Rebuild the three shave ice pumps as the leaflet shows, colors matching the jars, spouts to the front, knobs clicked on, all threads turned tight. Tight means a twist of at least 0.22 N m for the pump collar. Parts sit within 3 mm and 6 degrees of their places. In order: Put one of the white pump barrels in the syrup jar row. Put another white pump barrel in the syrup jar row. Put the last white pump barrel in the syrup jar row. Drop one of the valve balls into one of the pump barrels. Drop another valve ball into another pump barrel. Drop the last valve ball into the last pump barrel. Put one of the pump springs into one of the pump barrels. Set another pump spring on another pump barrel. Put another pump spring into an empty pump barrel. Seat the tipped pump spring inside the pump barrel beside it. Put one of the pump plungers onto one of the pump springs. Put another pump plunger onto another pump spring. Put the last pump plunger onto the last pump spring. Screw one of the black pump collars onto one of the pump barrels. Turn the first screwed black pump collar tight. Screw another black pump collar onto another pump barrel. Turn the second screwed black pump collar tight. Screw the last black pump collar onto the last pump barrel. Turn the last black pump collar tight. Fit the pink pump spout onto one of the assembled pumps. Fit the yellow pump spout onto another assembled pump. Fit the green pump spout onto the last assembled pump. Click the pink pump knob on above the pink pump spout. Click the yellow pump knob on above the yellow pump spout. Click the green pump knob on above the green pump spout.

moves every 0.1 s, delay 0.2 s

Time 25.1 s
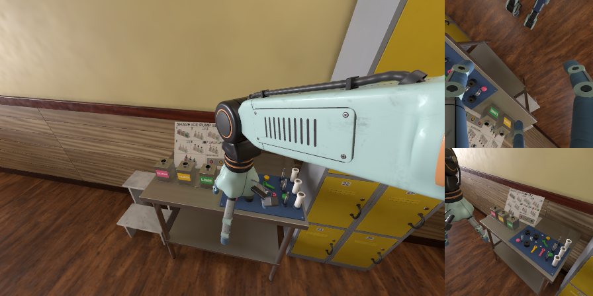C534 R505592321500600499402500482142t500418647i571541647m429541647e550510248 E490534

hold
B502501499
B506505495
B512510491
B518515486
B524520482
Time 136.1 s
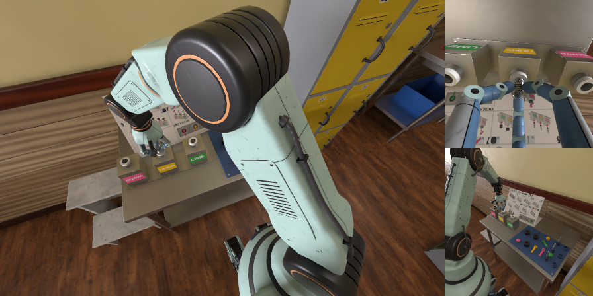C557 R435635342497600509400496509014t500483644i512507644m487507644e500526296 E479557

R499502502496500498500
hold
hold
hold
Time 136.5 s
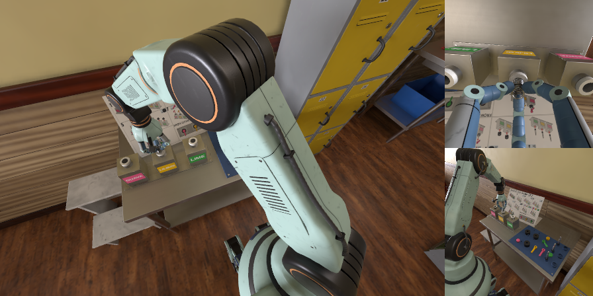C557 R434636343500600501400500509014t500483644i512507644m487507644e497530299 E479557

R500500500500498500500
R500502501499493500500
R500504501499488500500
R500505500499486500500
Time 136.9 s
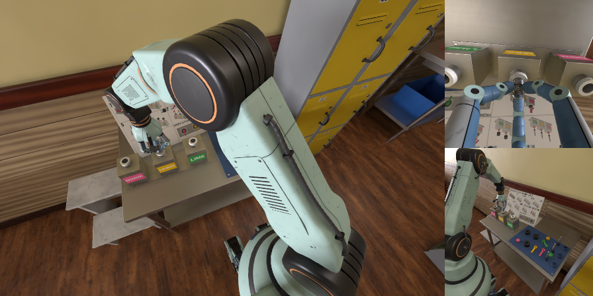C557 R434636343500600501400500508014t500483644i512507644m487507644e497530299 E479557

R500505500500486500500
R500505500500487500500
R500505499500490500500t500508496i489494494m512495494
R500504500500495500500t500501499i498499499m502499499
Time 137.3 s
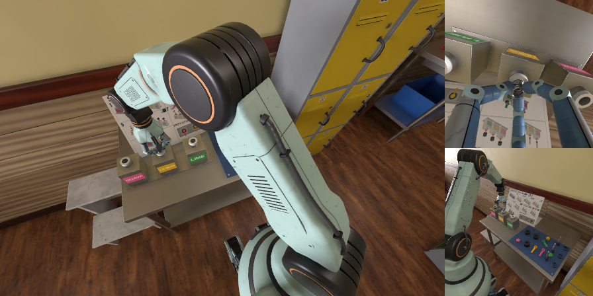C557 R434638343500600500401500486014t500483644i512507644m487507644e496531300 E479557

Rt500498500i501501500m499501500
Rt500496500i503502500m497502500
hold
Rm498501500
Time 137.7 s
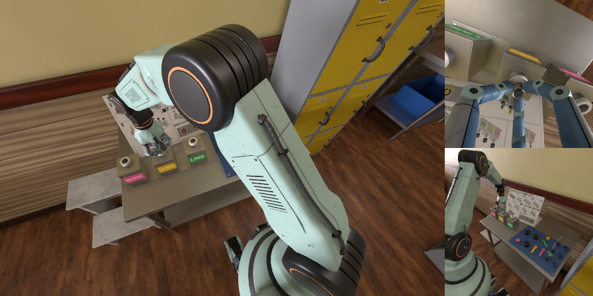C557 R434640343500600500402500479018t500481645i514508645m486508645e496532300 E479557

Rt500498501i504502501m496502501
Rt500497501i505503501m496503501
Rt500497502i505503502m496503502
R501493500m497502501
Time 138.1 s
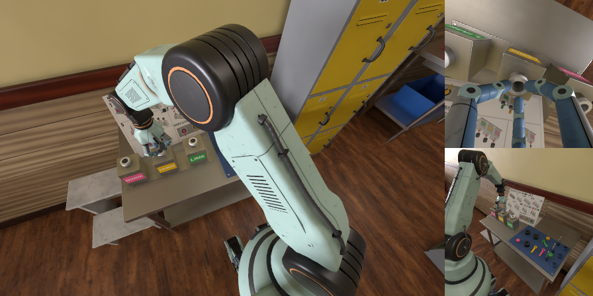C557 R434639343500600500402500479025t500478645i517510645m483510645e496532300 E479557

R504483501t500500501i500500501m500500501
R517480506t500502499i497498499m503498499
R534484513t500501500i499500500m500500501
R544490518t500505499i494497498m505497498
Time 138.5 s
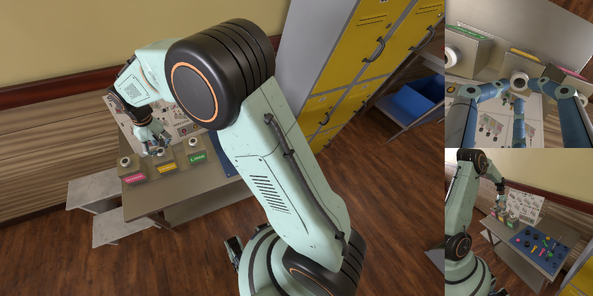C557 R436635344499600500402499479031t500476646i521512646m480512646e498530300 E479557

R548496519t500511496i486492494m513492494
R550500519t500501500i499500500m501499500
R550502519i504502502m496502502
R549503519
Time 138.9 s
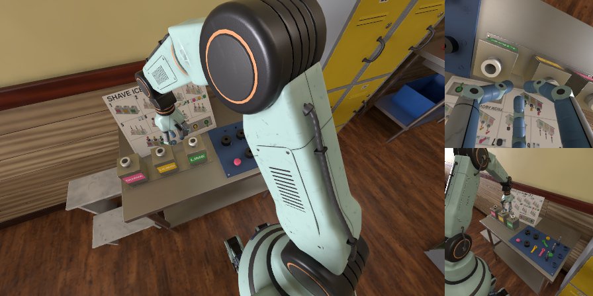C557 R455631352499600500402499479013t500484644i512507643m488507643e508523300 E479557

R549504520m496502502
R550504520t500499501
R549504519501499499500
R549504519
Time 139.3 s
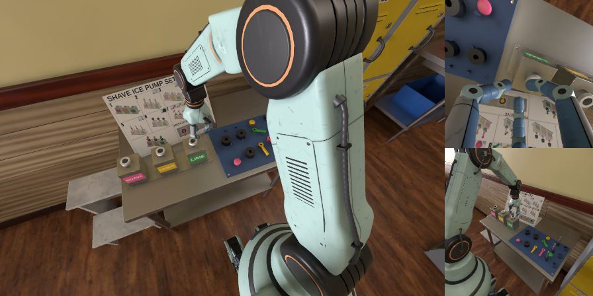C557 R477633360499600500402499479026t500479646i518510646m481511647e518520302 E479557

R549504519500500499500
R550504520
R550504520
R549504519
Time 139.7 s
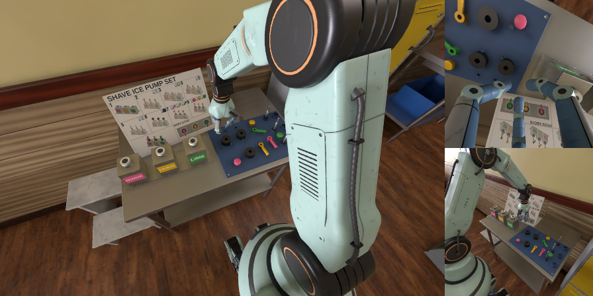C557 R499634369499600500402499478027t500478647i518510646m481511647e526519304 E479557

R548504519
R549504519
R550505519
R549505520
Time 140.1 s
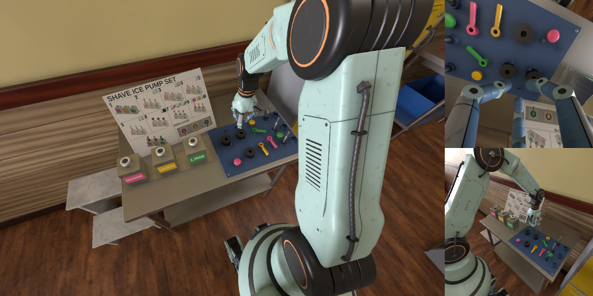C557 R521636378499600500402499478027t500478647i518510646m481511647e533520309 E479557

R549505519
R549505519
R549507519
R547510519
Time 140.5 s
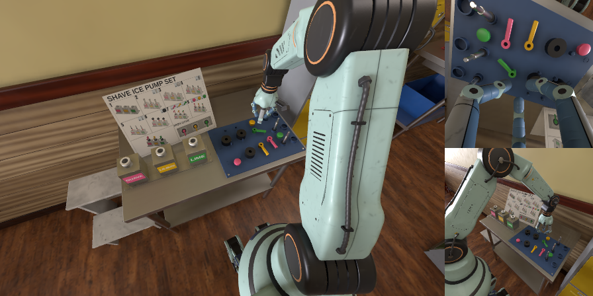C557 R542638386499600500402499478027t500478647i518510646m481511647e541524315 E479557

R543513518
R531515513
R517516506
R506512502501499499500
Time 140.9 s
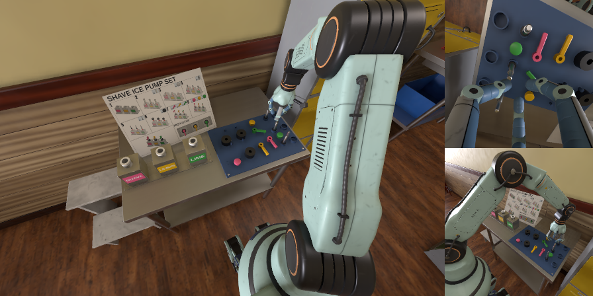C557 R562643394499600499402499478027t500478647i518510646m481511647e550531322 E479557

R502505501
R500501500
hold
hold
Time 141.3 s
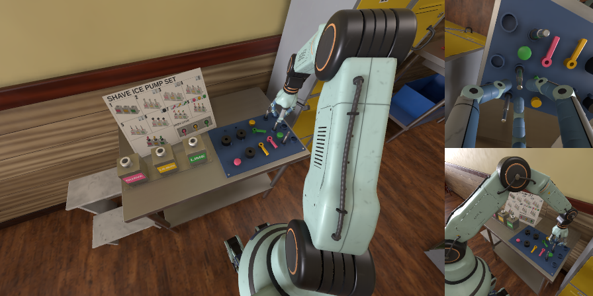C557 R565648396500600500403500477027t500478647i518510646m481511647e552534325 E479557

R500506500
R500514500
R500520500
R500522500t500503500i499499500m503499500
R500517500t500505500i496498500m505497500
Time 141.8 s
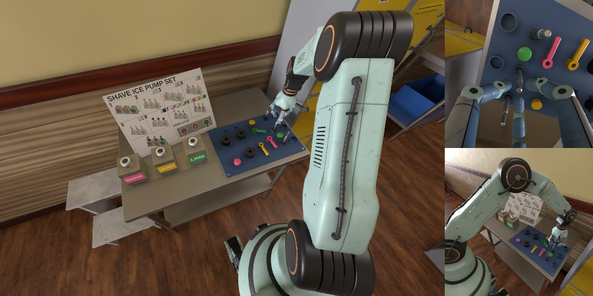C557 R565650395500600500403500477027t500478647i518510646m481511647e553535326 E479557

R500510500t500505500
R500506500t500505500i496498500m505497500
Rt500505500i496498500m505497500
R500501500t500505500i496498500m505497500
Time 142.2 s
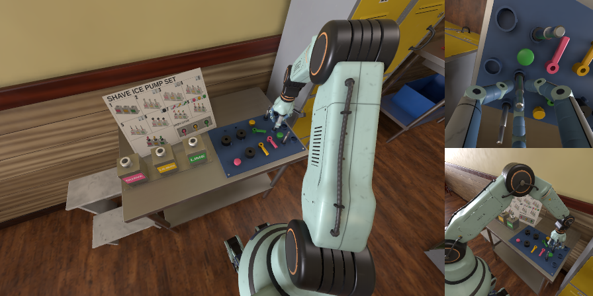C557 R565658395500600500403500478019t500483647i516509646m485509647e553539329 E479557

Rt500505500i496498500m505497500
Rt500501500i499500500m502499499
Rt500505497i493496496m508495495
Rt500510494i487492492m514492491
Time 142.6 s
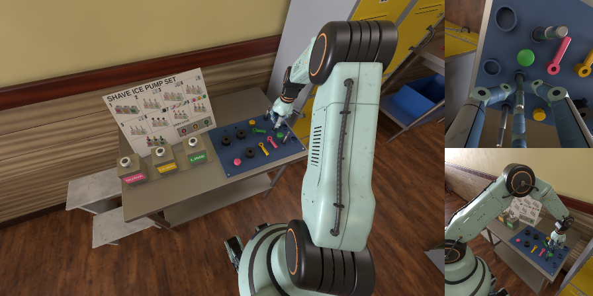C557 R565659395500600500403500478011t500487647i513508647m489506648e553539329 E479557

R500494500t500513492i484490489m517490488
R499484500i484491490m517491489
R493472497t500512494m516491490
R483464493
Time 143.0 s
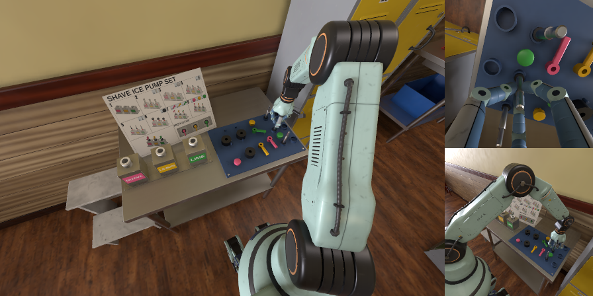C557 R565658395500600500403500477008t500489646i512507646m490506646e553539329 E479557

R471465489
R461471485
R455478483
R452483481
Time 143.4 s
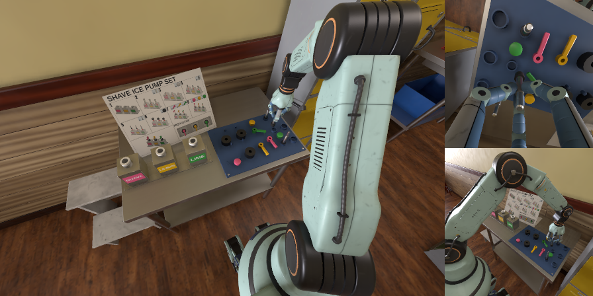C557 R558644393500600501403500478008t500489646i512506646m490506646e549530322 E479557

R451487481
R450489481
R450490481
R450491481
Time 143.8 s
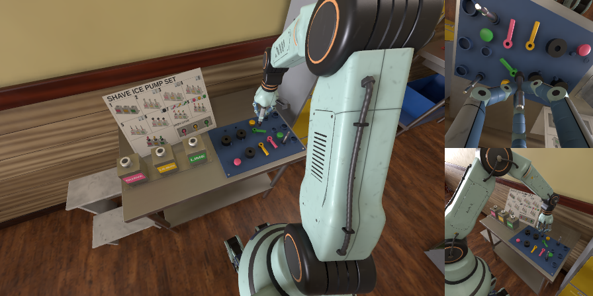C557 R540636386500600501403501478008t500489646i512506646m490506646e540522313 E479557

R450491481
R450491481
R450491481
R450491481
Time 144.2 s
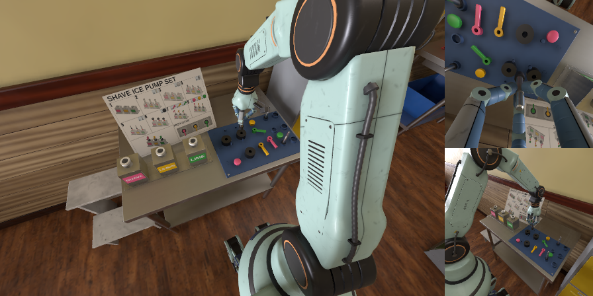C557 R515631376501600501403501478008t500489646i512506646m490506646e532519306 E479557

R450491481
R450491481
R450491481
R451491481
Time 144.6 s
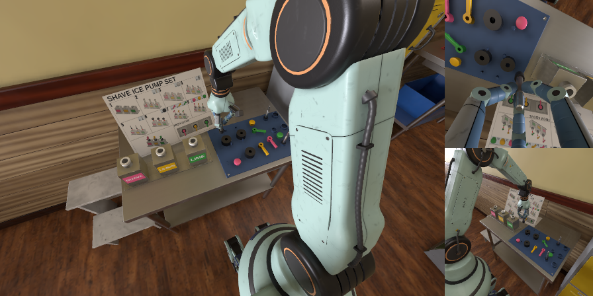C557 R493628367501600501403501477008t500489646i512506646m490506646e525517301 E479557

R451491481
R450491481
R450491481
R450491481
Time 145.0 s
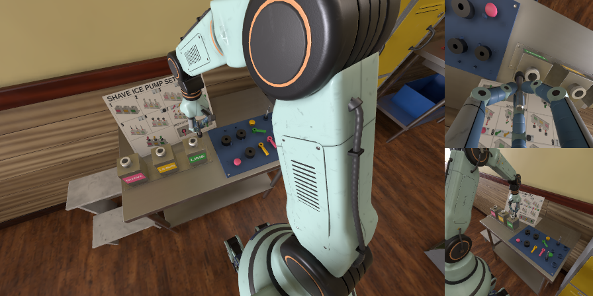C557 R474624360501600501403501477008t500489646i512506646m490506646e518518298 E479557

R450491481
R451492481
R450491481
R450491481
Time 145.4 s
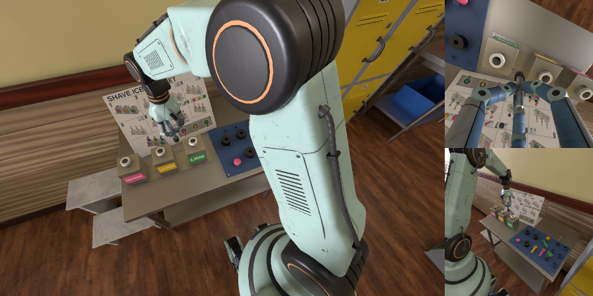C557 R452620351501600501403501477008t500489646i512506646m490506646e509521297 E479557

R450493481
R450495481
R450498481
R450502481
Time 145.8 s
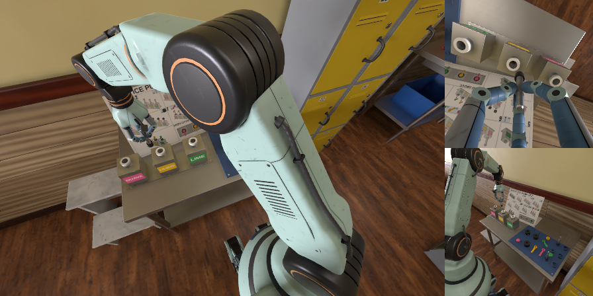C557 R427616341501600500403501477008t500489646i512506646m490506646e497528296 E479557

R460509485
R474516490
R487515495
R496509498i484492491m515491491
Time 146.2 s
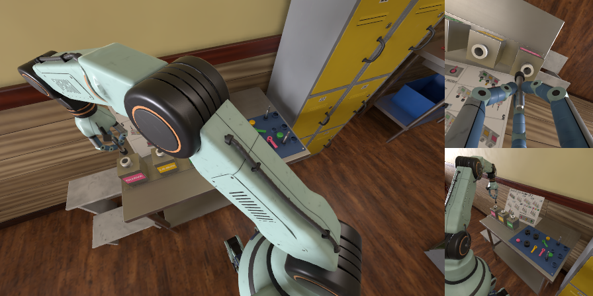C557 R407617333501600500403501477008t500489646i512506646m490506646e483539295 E479557

R500504500500501501500
hold
hold
R500508500
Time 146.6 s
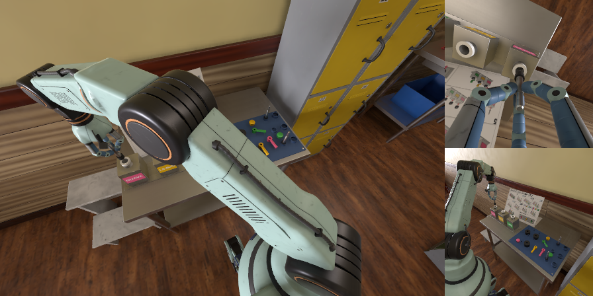C557 R403622332500600500402500478008t500489646i511507646m490506646e480543294 E479557

R500516499
R500516499
R500513500
R500513500
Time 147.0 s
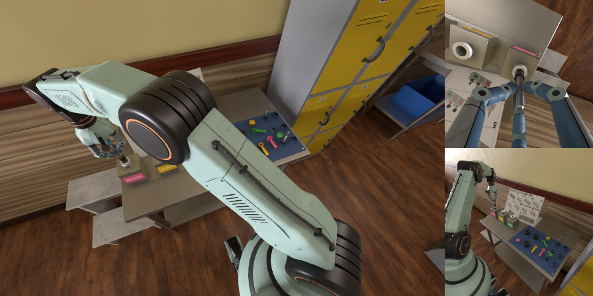C557 R403625332500600500402500478008t500489646i511507646m490506646e480543295 E479557

R500514500
R500513500
R500511500t500509495i488493493m512493493
R500507500t500503499i496498498m504498498
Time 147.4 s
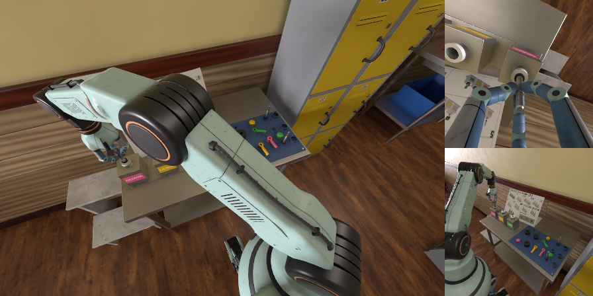C557 R403631331500600500402500478008t500489646i511507646m490506646e479545295 E479557

R500503500t500499500i501501500m499501500
R500501500t500497500i503502500m497502500
Rt500495500i504502500m496502500
Rt500491500i507504500m492504500
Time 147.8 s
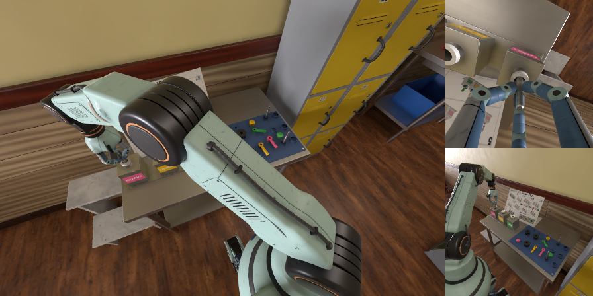C557 R403635331500600500402500478010t500488647i513507646m489506647e479546296 E479557

Rt500493500i504502500m494503500
hold
R500498500
R500489500
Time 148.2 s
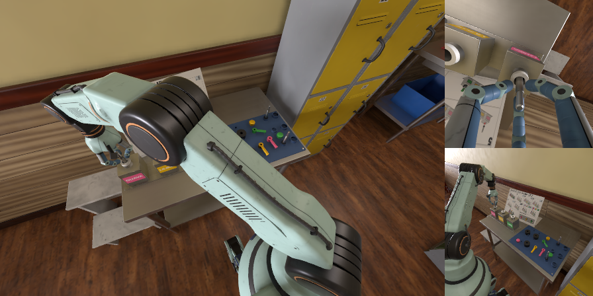C557 R403635332500600500402500478024t500480646i518511646m483510647e479546296 E479557

R501477500
R504464501
R509455503
R522459506
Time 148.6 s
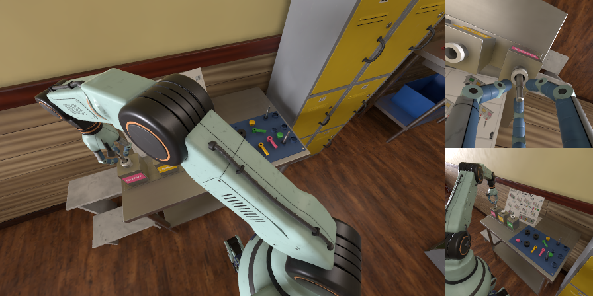C557 R404630331500600500402500478026t500479646i518511646m482510647e480544295 E479557

R535469508
R545486510
R550501512
R552509513
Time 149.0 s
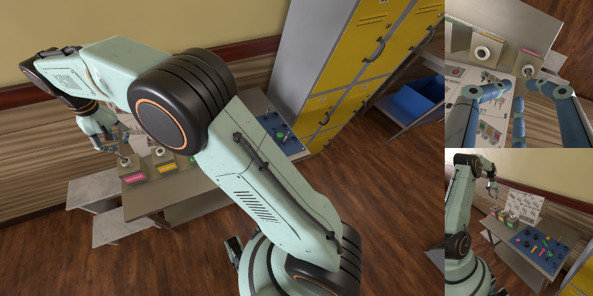C557 R410614333500600501402500478026t500479646i518511646m482510647e489533294 E479557

R552510513
R552509513
R552509513
R552510513
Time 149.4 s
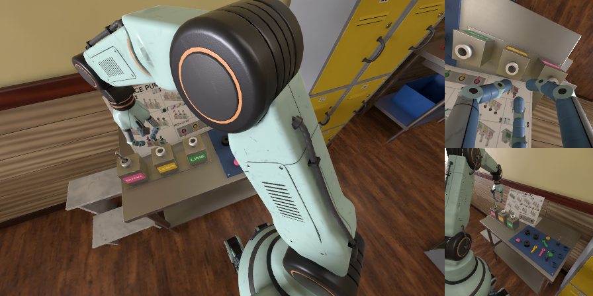C557 R435615340499600500402500478026t500479646i518511646m482510647e503522293 E479557

R551510513
R551509512
R551509512
R552509513
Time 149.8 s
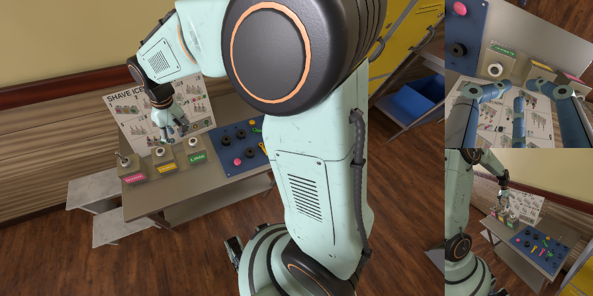C557 R458619346499600500402499478026t500479646i518511646m482510647e515516293 E479557

R552509513
R552510512
R552510513
R551509513
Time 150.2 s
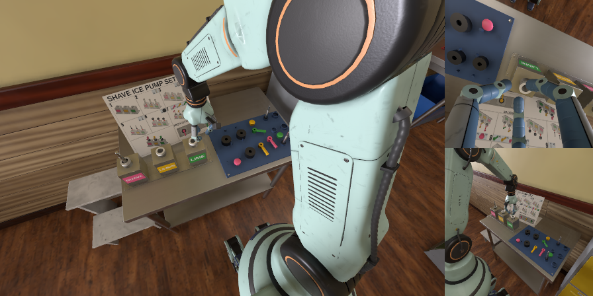C557 R481623351499600500402499478026t500479646i518511646m482510647e524513292 E479557

R551509513
R551509512
R552509512
R552509513
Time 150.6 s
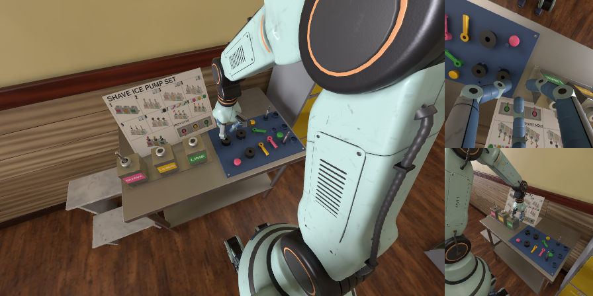C557 R504628357499600500402499478026t500479646i518511646m482510647e531512293 E479557

R552509513
R552510513
R552510513
R552509513
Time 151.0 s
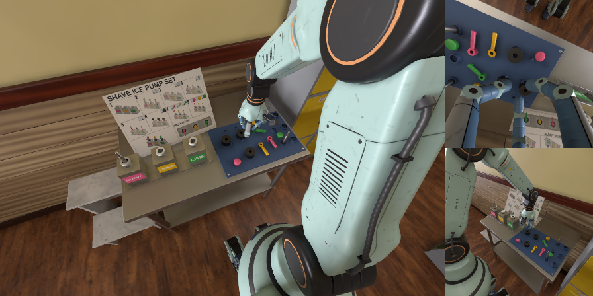C557 R526631363499600500402499478026t500479646i518511646m482510647e537513296 E479557

R551509513
R551510513
R550510513
R548514512
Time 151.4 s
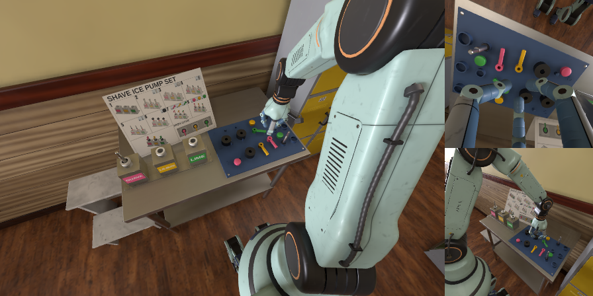C557 R550636369499600500402499478026t500479646i518511646m482510647e544516303 E479557

R542519510
R526521506500501499500
R511519503
R503511501
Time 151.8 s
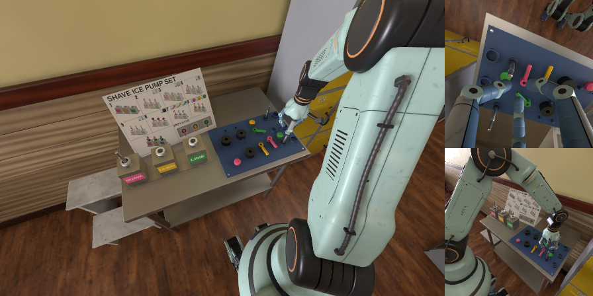C557 R570642374499600500402499478026t500479646i518511646m482510647e553521311 E479557

hold
hold
hold
R499509500
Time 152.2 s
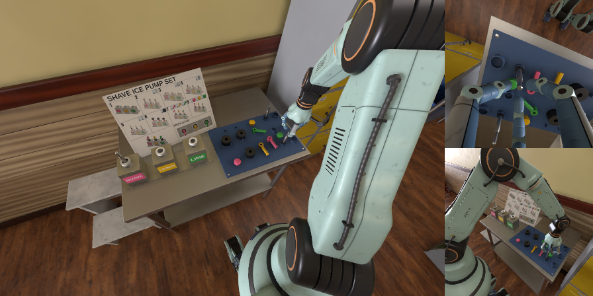C557 R573647375500600500402500479026t500479646i518511646m482510647e555524314 E479557

R499518500
R500522500
R500521500t500504500i497498500m504498500
R500516500
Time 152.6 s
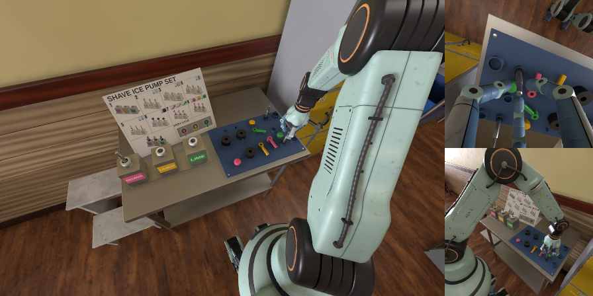C557 R573652374500600500402500479026t500479646i518511646m482510647e555526316 E479557

R500508500t500504500i497498500m505498500
R500504500t500504500i496498500m505497500
R500502500t500504500m505497500
R500501500t500504500i496498500m505497500
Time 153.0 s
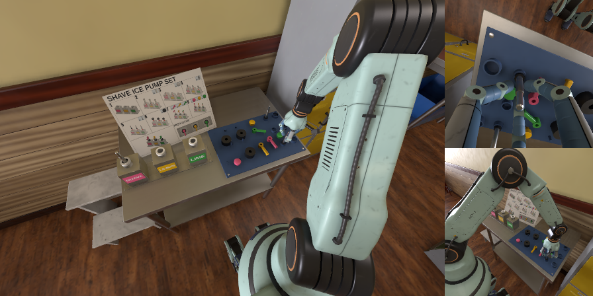C557 R573658374500600500402500479018t500483646i515509646m486508647e556529320 E479557

Rt500504500i496498500m505497499
Rt500505500i499499500m501500499
Rt500504498i495497497m506496496
Rt500504497i494496496m507496496
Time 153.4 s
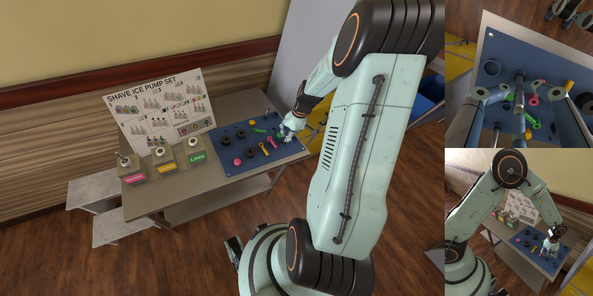C557 R573659374500600500402500479011t500486647i513507647m489506647e556529320 E479557

Rt500500499i498499499m503498499
Rt500498501i501501501m499501501
Rt500496501i503502501m497502501
Rt500494500i505503500m495503500
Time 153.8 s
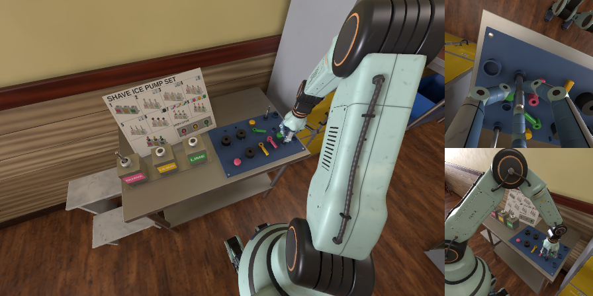C557 R573659374500600500402500479010t500487646i512507646m490506646e556529320 E479557

Rt500493500i507504500m491505500
Ri504502500m493504500
Rm496502500
hold
